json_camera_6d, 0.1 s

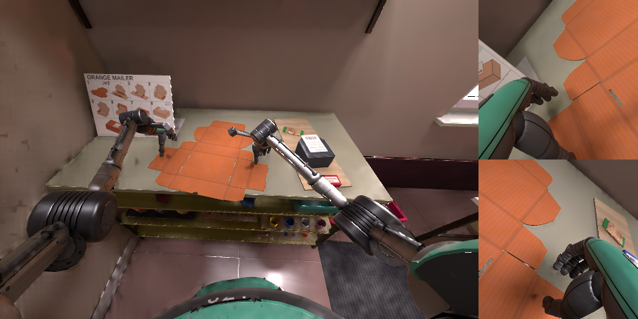R 78 -10 691, -2 74 68, 23 -66 72, 41, tips 15 19 124, 21 75 125, 4 75 125, -12 77 122, -28 79 109. L -323 -62 729, -8 72 69, -19 67 -71, 96, tips 15 12 123, 21 -106 124, 4 -106 125, -13 -107 122, -28 -104 102. Base. Head -7 44. Camera 549, 1 -68 -73
{"right": {"position": [0.078, -0.010, 0.691], "rotation": [-0.973, -0.168, 0.157, 0.229, -0.655, 0.720], "gripper": 0.041, "thumb": [0.015, 0.019, 0.124], "index": [0.021, 0.075, 0.125], "middle": [0.004, 0.075, 0.125], "ring": [-0.012, 0.077, 0.122], "little": [-0.028, 0.079, 0.109]}, "left": {"position": [-0.323, -0.062, 0.729], "rotation": [0.978, 0.190, -0.088, -0.195, 0.672, -0.715], "gripper": 0.096, "thumb": [0.015, 0.012, 0.123], "index": [0.021, -0.106, 0.124], "middle": [0.004, -0.106, 0.125], "ring": [-0.013, -0.107, 0.122], "little": [-0.028, -0.104, 0.102]}, "base": [0.000, 0.000, 0.000], "head": [-0.121, 0.759]}

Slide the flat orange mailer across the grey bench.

{"right": {"position": [0.076, -0.002, 0.699], "rotation": [-0.973, -0.168, 0.156, 0.229, -0.656, 0.720], "gripper": 0.044, "thumb": [0.015, 0.017, 0.124], "index": [0.021, 0.076, 0.125], "middle": [0.004, 0.077, 0.125], "ring": [-0.012, 0.077, 0.122], "little": [-0.027, 0.079, 0.109]}, "left": {"position": [-0.325, -0.053, 0.738], "rotation": [0.978, 0.189, -0.088, -0.194, 0.672, -0.715], "gripper": 0.096, "thumb": [0.015, 0.012, 0.123], "index": [0.021, -0.106, 0.124], "middle": [0.004, -0.106, 0.125], "ring": [-0.013, -0.107, 0.122], "little": [-0.028, -0.104, 0.102]}, "base": [0.000, 0.000, 0.000], "head": [-0.120, 0.759]}
